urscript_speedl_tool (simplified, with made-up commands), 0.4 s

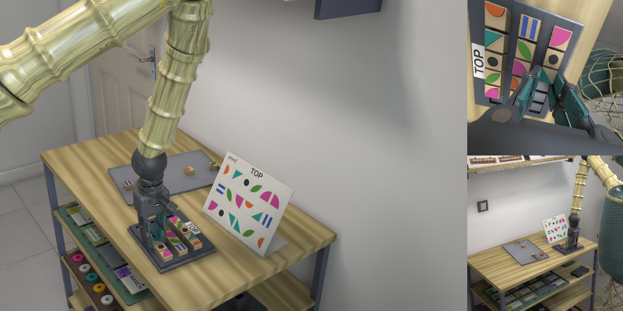R -180 784 984, 0 100 1, -83 1 -56, 25. Base. Camera 825, 2 47 88, 100 -4 0

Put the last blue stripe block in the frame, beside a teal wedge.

speedl(in_tool([0.000, 0.001, -0.005, 0.00, 0.00, 0.00]), a=5)
rq_move(164)
set_base([0.000, 0.000, 0.000])
